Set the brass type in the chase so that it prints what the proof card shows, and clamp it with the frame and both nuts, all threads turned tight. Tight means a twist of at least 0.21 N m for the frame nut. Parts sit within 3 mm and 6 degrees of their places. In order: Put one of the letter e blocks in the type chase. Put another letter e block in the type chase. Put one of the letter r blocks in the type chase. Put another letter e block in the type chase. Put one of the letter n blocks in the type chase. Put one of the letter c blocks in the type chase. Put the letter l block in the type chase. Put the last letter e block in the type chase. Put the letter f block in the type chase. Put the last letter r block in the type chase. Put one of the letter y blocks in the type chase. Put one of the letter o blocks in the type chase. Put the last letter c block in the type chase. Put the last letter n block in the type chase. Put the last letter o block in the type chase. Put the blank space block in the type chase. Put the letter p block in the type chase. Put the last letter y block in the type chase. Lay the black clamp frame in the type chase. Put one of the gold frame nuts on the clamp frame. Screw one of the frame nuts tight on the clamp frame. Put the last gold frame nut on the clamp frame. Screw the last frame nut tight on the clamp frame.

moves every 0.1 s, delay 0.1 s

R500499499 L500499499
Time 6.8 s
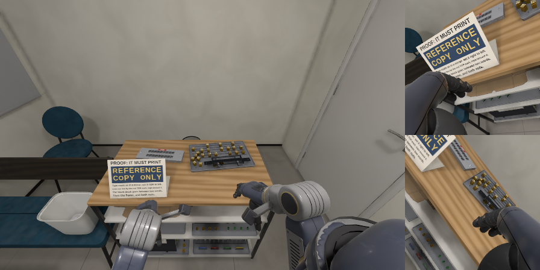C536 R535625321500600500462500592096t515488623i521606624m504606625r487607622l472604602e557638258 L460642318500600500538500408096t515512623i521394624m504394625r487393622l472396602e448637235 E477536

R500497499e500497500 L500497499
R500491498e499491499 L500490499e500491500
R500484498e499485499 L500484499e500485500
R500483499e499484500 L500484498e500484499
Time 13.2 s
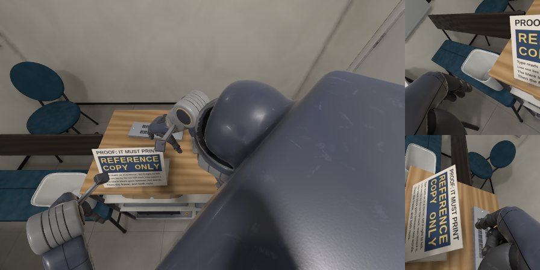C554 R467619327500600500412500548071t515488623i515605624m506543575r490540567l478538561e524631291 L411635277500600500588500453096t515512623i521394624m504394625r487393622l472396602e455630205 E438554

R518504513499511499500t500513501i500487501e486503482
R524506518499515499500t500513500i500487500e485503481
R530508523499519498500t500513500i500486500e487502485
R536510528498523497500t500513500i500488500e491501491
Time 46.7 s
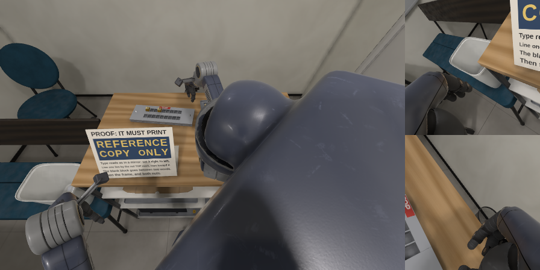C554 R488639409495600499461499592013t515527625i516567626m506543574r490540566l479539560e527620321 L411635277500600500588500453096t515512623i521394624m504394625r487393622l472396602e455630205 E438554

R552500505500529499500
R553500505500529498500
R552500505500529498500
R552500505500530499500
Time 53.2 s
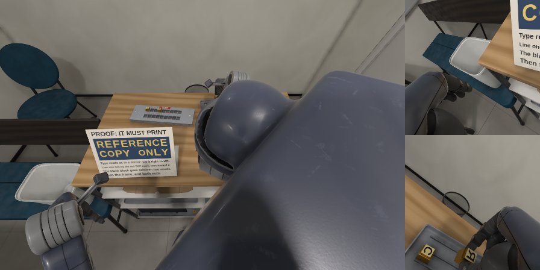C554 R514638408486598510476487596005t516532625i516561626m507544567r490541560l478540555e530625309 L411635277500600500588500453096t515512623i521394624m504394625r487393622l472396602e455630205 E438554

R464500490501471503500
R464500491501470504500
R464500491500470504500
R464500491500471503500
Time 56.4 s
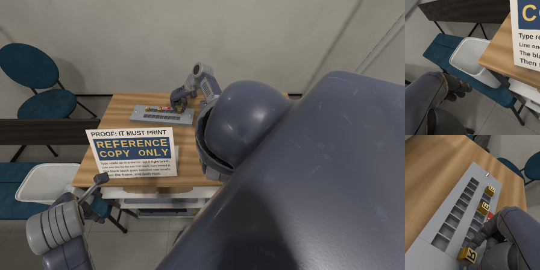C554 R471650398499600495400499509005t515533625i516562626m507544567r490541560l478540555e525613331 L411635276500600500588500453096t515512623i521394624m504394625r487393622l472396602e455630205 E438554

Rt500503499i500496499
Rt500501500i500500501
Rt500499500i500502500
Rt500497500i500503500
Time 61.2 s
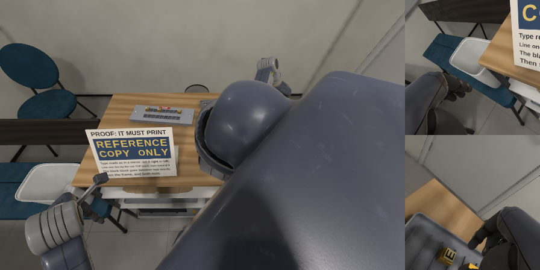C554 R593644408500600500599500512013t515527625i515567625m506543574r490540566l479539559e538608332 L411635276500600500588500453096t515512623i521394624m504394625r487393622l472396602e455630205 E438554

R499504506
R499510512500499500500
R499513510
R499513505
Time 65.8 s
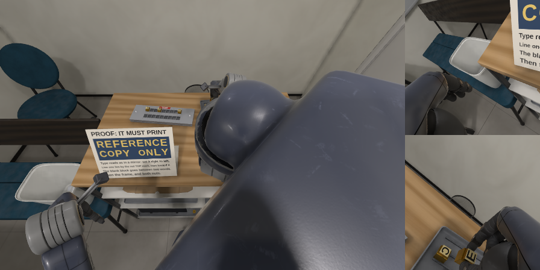C554 R510638405486599510476487596005t515532625i515562625m506544568r490542560l478540554e526627307 L411635277500600500588500453096t515512623i521394624m504394625r487393622l472396602e455630205 E438554

R454500495501471503500
R454500495501471503500
R454500495500471504500
R454500496499471504500
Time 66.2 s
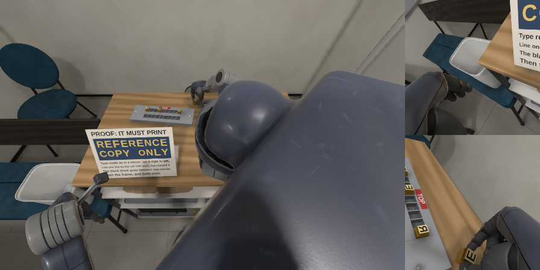C554 R486639403478597502432483571005t515532625i515562625m506544568r490542560l478540554e526623316 L411635277500600500588500453096t515512623i521394624m504394625r487393622l472396602e455630205 E438554

R455501496499471504500e498482531
R456501496499472504500
R462502496499475503500
R468502496500479502500
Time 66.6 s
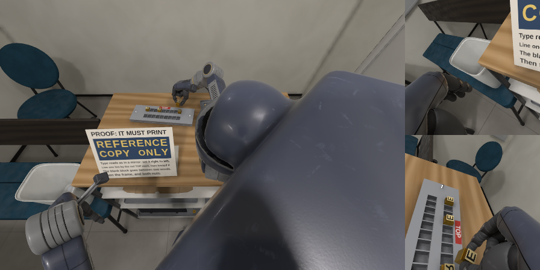C554 R468640401474596491411480541005t515532625i515562625m506544568r490542560l478540554e525617327 L411635276500600500588500453096t515512623i521394624m504394625r487393622l472396602e455630205 E438554

R476503497500483502500
R484503498499487502500t502506498
R492502499499492501500
hold
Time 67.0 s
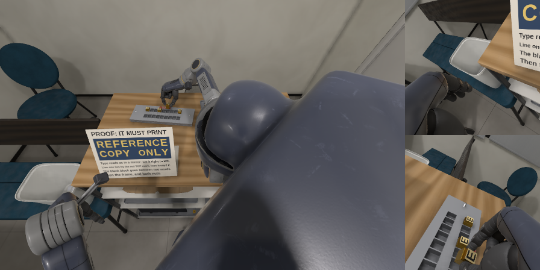C554 R457641400475595483404478515005t515533625i515562625m506544568r490542560l478540554e519609336 L411635276500600500588500453096t515512623i521394624m504394625r487393622l472396602e455630205 E438554

hold
hold
hold
R500505499500498501500
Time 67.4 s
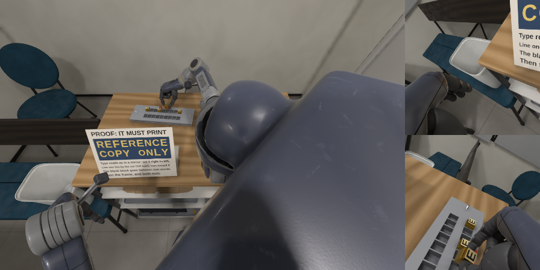C554 R456642400476595482403478512005t516533624i515562625m506544568r490542560l478540554e518608337 L411635276500600500588500453096t515512623i521394624m504394625r487393622l472396602e455630205 E438554

R500511499500496502500
R500511498t500505499
R501508498
R501505498
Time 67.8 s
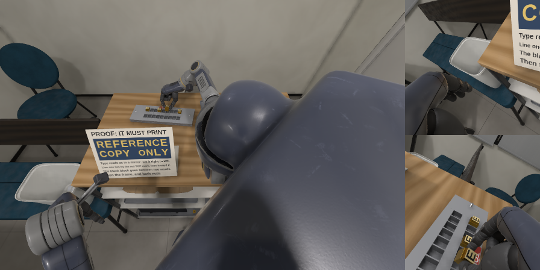C554 R456646400475595481403476509005t516532624i515562625m506544568r490542560l478540554e517608338 L411635276500600500588500453096t515512623i521394624m504394625r487393622l472396602e455630205 E438554

R501503499
R502501501
R504499502501500499500
R501499499505500493500
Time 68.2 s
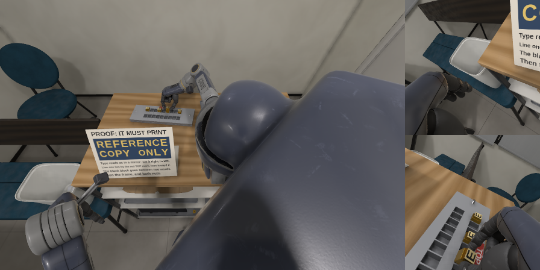C554 R457648400475595481403476509005t515532625i515562625m506544568r490542560l478540554e517608338 L411635276500600500588500453096t515512623i521394624m504394625r487393622l472396602e455630205 E438554

R497500496510500487500
R495502495510500484500
R495503496506500485500
R496503497503500491500
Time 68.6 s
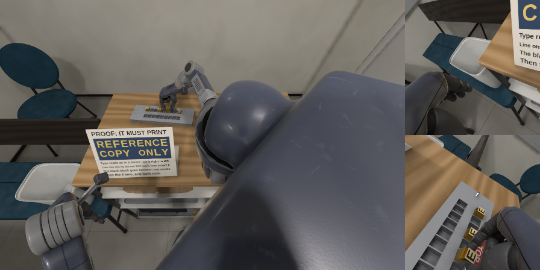C554 R456649400491599491401492507005t516533625i515562625m506544568r490542560l478540554e517609336 L411635276500600500588500453096t515512623i521394624m504394625r487393622l472396602e455630205 E438554

R498502498
hold
hold
hold
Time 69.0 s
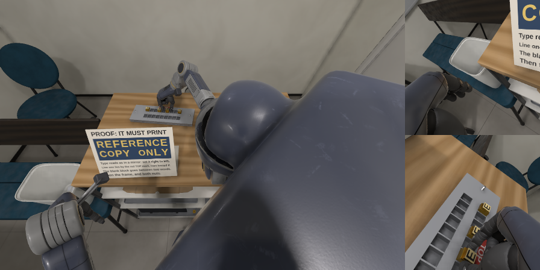C554 R455650399499600494400500507005t516533625i515562625m506544568r490542560l478540554e516609336 L411635276500600500588500453096t515512623i521394624m504394625r487393622l472396602e455630205 E438554

R500499499t499504499i500496499
Rt500501500i500499500
Rt500499500i500501500
Rt500498500i500502500
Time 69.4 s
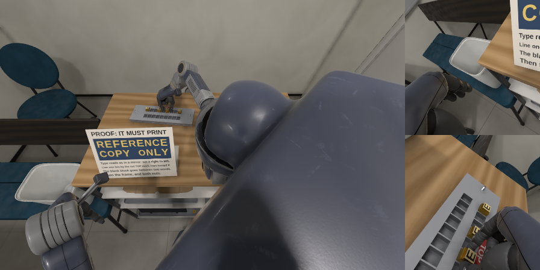C554 R455650399499600494400499507006t515532625i515563626m506544568r490542560l478540554e516609337 L411635276500600500588500453096t515512623i521394624m504394625r487393622l472396602e455630205 E438554

Rt500497500i500503500
Rt500496500i500504500
Ri500502500m500500502r500500502l500500502
Rm500499503r500499503l501499503
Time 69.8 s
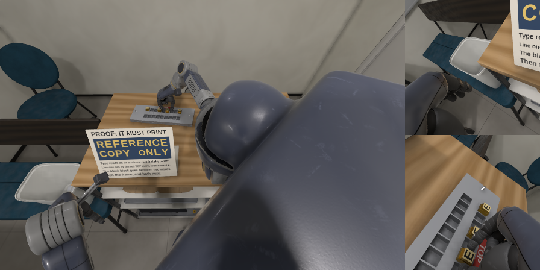C554 R455650400499600494400499507011t515529625i515566626m506544568r490542560l478540554e516609337 L411635276500600500588500453096t515512623i521394624m504394625r487393622l472396602e455630205 E438554

R501498498m500499504r500499504l501499504
R501494498r500499503
R500489499m500500502r500500502
R500483499m500501502r500500502l500500501
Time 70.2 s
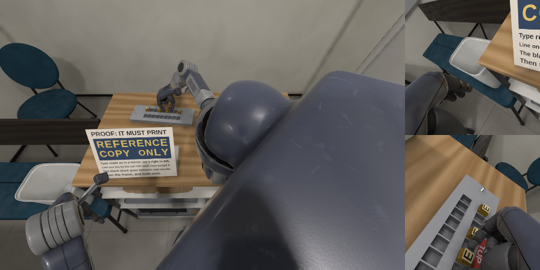C554 R455649399499600494400499507012t515527625i515566626m506542572r490540564l479539558e516609337 L411635276500600500588500453096t515512623i521394624m504394625r487393622l472396602e455630205 E438554

R502480498t500498500i500502500l500500501
R509482499500503500500m500501502e508498501
R517488500500507500500e513502497
R527492501500511500500
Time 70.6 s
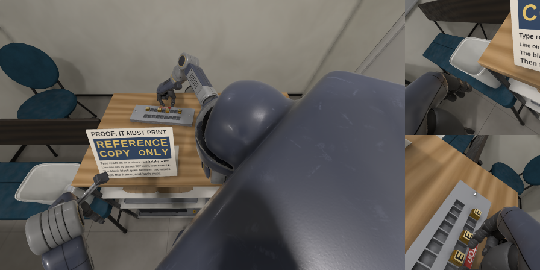C554 R458641400499600494401499510015t515526625i516568626m506543574r490540566l478539559e518608338 L411635276500600500588500453096t515512623i521394624m504394625r487393622l472396602e455630205 E438554

R535494501501514500500
R541495502501517500500
R545496502501520499500
R547497502501521499500
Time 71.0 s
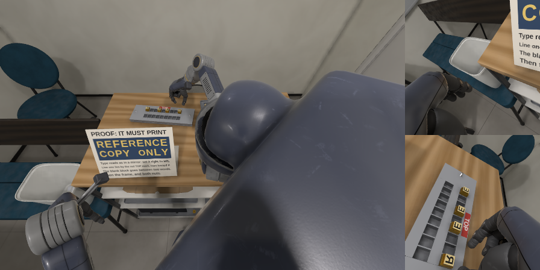C554 R476639401498600496407499537016t515526625i516569626m506543574r490540566l478539559e527615329 L411635276500600500588500453096t515512623i521394624m504394625r487393622l472396602e455630205 E438554

R547498502500522499500
R547499502500522499500
R547499503501522499500
R547500503501522499500
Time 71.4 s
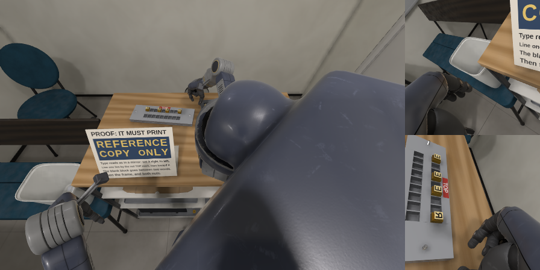C554 R497639403497600498425499566016t515526625i516569626m506543574r490540566l478539559e532620320 L411635276500600500588500453096t515512623i521394624m504394625r487393622l472396602e455630205 E438554

R547501502501523499500e508506485
R547502502500523499500
R546502503500522498500e500505491
R545503503501521498500e494505493
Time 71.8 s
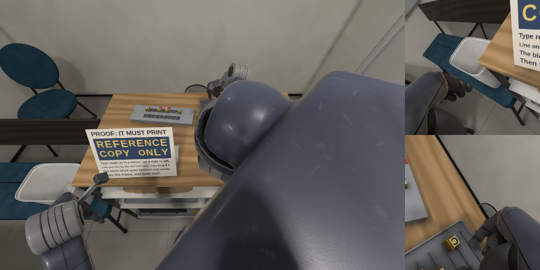C554 R515640404498600499449500586016t515526625i516569626m506543574r490540566l478539559e534622315 L411635277500600500588500453096t515512623i521394624m504394625r487393622l472396602e455630205 E438554

R542504502501520499500
R536504501500518499500e495503496
R528505501500515499500e493503499
R518505501500512499500e494502498
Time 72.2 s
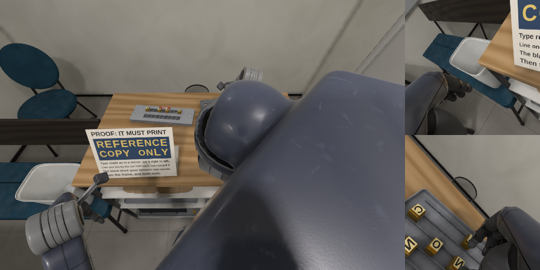C554 R533642405499600500476500597016t515526625i516569626m506543574r490540566l478539559e532624312 L411635277500600500588500453096t515512623i521394624m504394625r487393622l472396602e455630205 E438554

R512505500500509499500
R506503499
R501501499500501499500
R500499499
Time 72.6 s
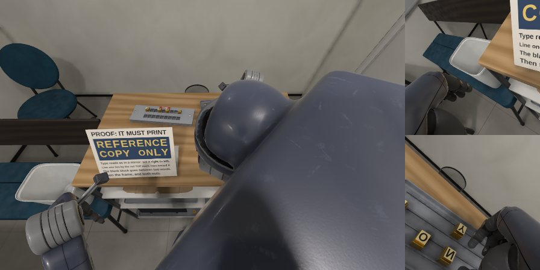C554 R537644406500600500487500599016t515526625i516569626m506543574r490540566l478539559e530624311 L411635277500600500588500453096t515512623i521394624m504394625r487393622l472396602e455630205 E438554

hold
R499500498
R493504498500501500500
R488509497
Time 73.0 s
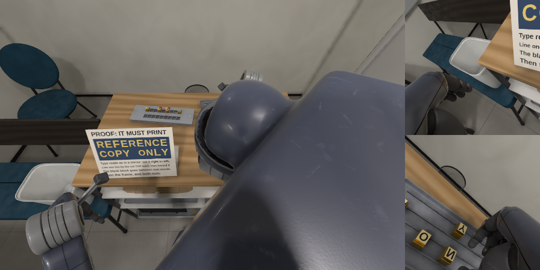C554 R537645406500600500487500599016t515526625i516569626m506543574r490540566l478539559e530624311 L411635277500600500588500453096t515512623i521394624m504394625r487393622l472396602e455630205 E438554

R490512497
R494513498
R498511499
R500509499
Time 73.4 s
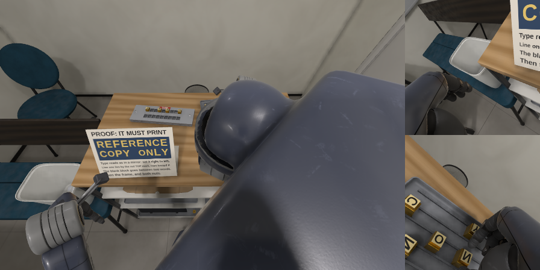C554 R533651405500600500488501599016t515526625i516569626m506543574r490540566l478539559e527626308 L411635277500600500588500453096t515512623i521394624m504394625r487393622l472396602e455630205 E438554

hold
hold
hold
R500499499t500507500i500494500
hold
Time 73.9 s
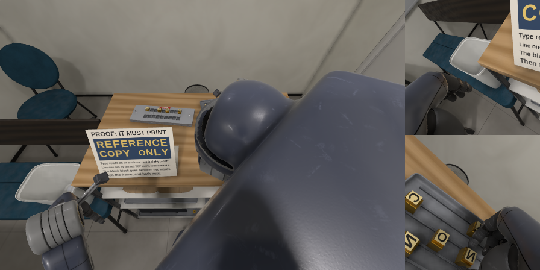C554 R533652405500600500488501599016t515526625i516569626m506543574r490540566l478539559e527626308 L411635277500600500588500453096t515512623i521394624m504394625r487393622l472396602e455630205 E438554

Rt500506500i500494500
Rt500503499i500497499
Rt500506498i500494498m500500498r500500498l501500498
Rm500500497r500500497
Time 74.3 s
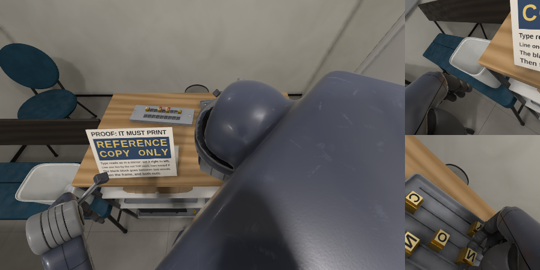C554 R533652405500600500488500599009t515530625i515564626m506544574r490540566l478539559e527626308 L411635277500600500588500453096t515512623i521394624m504394625r487393622l472396602e455630205 E438554

Rt500507498i501493498m500500497l501500497
Ri501494499m500500497r500500497
Rm500500497r500500497l500501498
hold
hold
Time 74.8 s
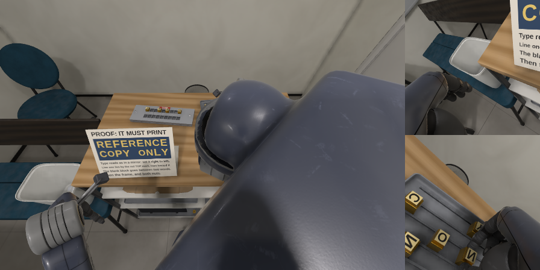C554 R533652405500600500488500599008t515531624i515564626m506544570r490540562l479539556e527626308 L411635277500600500588500453096t515512623i521394624m504394625r487393622l472396602e455630205 E438554

R500494498i501493498m500500498r500501499l500501499
R500489498
R501482499
R500478499500501501500
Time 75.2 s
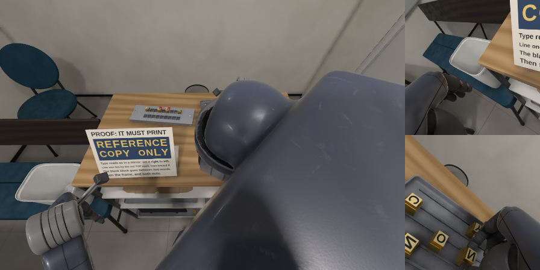C554 R533650405500600500488500599008t515531624i515563626m506544568r490541560l478541555e527626308 L411635277500600500588500453096t515512623i521394624m504394625r487393622l472396602e455630205 E438554

R499475498498503502500
R497475494495504504500
R493472487493506507500
R487470480492508508500
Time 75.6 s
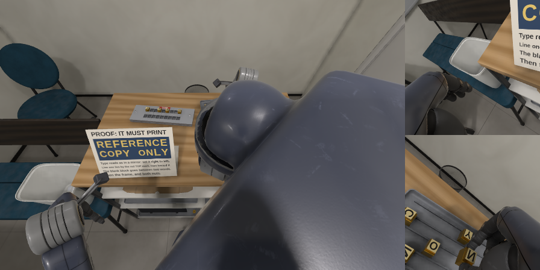C554 R531639403496600495493505600008t515531624i515563626m506544567r490541560l478541554e529624314 L411635276500600500588500453096t515512623i521394624m504394625r487393622l472396602e455630205 E438554

R481470472491509509500
R476473465491509509500
R472476461493508508500e496503496
R469479460495506507500
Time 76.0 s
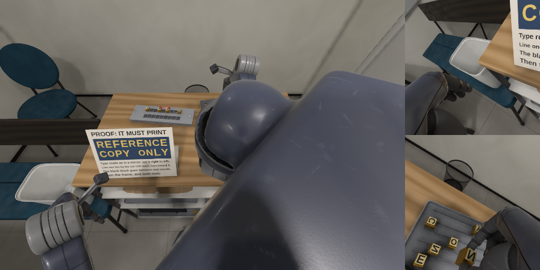C554 R521626390481597485505516599008t515531624i515563626m506544567r490541560l478541554e527624314 L411635276500600500588500453096t515512623i521394624m504394625r487393622l472396602e455630205 E438554

R468482461497503504500
R465485463
R466489470
R468491477e504500498
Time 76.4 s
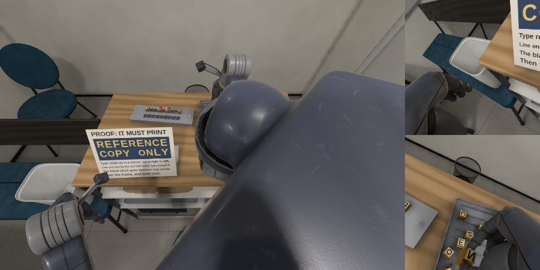C554 R508620376476596483508520598008t515531624i515563626m506544567r490541560l478541554e524626311 L411635277500600500588500453096t515512623i521394624m504394625r487393622l472396602e455630205 E438554

R467493480e519496502
R461495483e517494508
R453496489e505492516
R449499501e494490523
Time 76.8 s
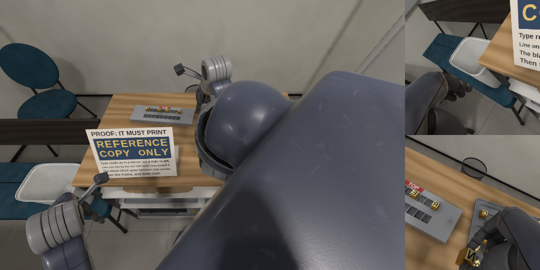C554 R493617367476596482508520598008t515531624i515563626m506544567r490541560l478541554e528625312 L411635277500600500588500453096t515512623i521394624m504394625r487393622l472396602e455630205 E438554

R449502512e487489525
R453505520e484489524
R457508526500500501500e483488522
R460511530e483488521
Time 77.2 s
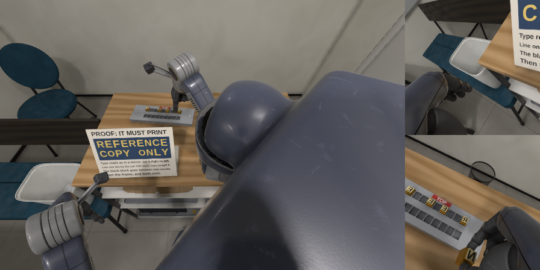C554 R471618372477595482508521598008t515531624i515563626m506544567r490541560l478541554e524620323 L411635277500600500588500453096t515512623i521394624m504394625r487393622l472396602e455630205 E438554

R462513533e483487520
R465516535
R468519535t502506499
R471523533
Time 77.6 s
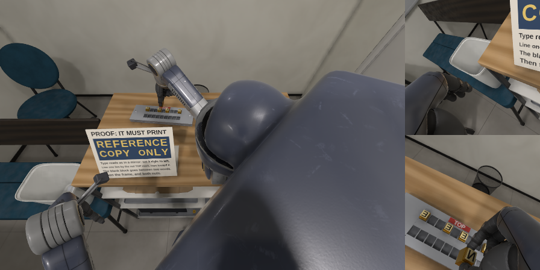C554 R453624387476595481508521597008t515531624i515563626m506544567r490541560l478541554e516614332 L411635277500600500588500453096t515512623i521394624m504394625r487393622l472396602e455630205 E438554

R475525528
R483525521
R490524514
R495519507
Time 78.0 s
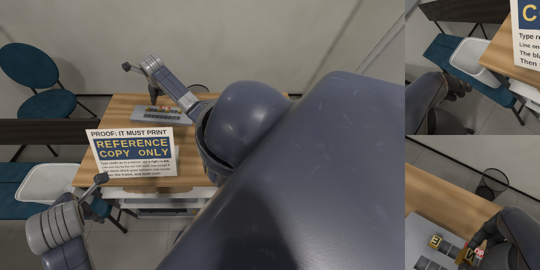C554 R442635399476595481508521597008t516530625i515563626m506544567r490541560l478541554e509610336 L411635276500600500588500453096t515512623i521394624m504394625r487393622l472396602e455630205 E438554

R499513502
R501506500
R501501499
hold
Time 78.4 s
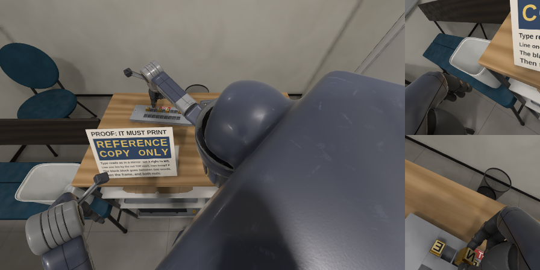C554 R440642401476595482508521598008t516530625i515563626m506544567r490541560l478541554e508611335 L411635276500600500588500453096t515512623i521394624m504394625r487393622l472396602e455630205 E438554

hold
R501505499501499501500e504501499
R501510499501498502500t500507498
R501511498501498502500
